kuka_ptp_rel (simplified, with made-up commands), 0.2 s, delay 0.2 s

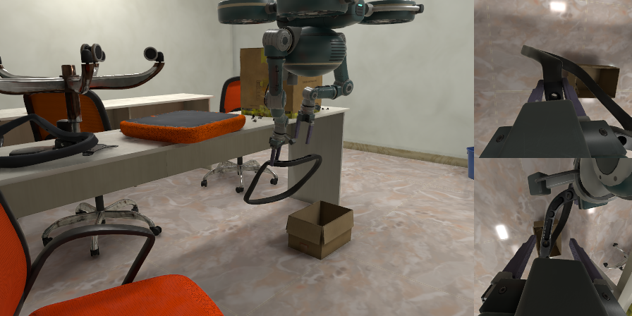R joints 3 35 -80 125 -3 -90 -2, 117 -104 694, 20 -2 -98, 97 -11 20, 70. L joints 4 -4 -57 58 -12 -51 76, 215 -10 572, 27 -8 -96, 19 -97 13, 36. Torso joints 530. Camera -1031 1351 1075, 72 -64 -25, -67 -74 -1

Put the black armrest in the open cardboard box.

R: PTP_REL {A1 -0.10, A2 -0.01, A3 -0.08, A4 0.01, A5 -0.11, A6 -0.01, A7 0.06}
L: PTP_REL {A1 -1.40, A2 3.83, A3 0.03, A4 2.79, A5 2.90, A6 6.67, A7 0.78}
L: GRIP(27.0)
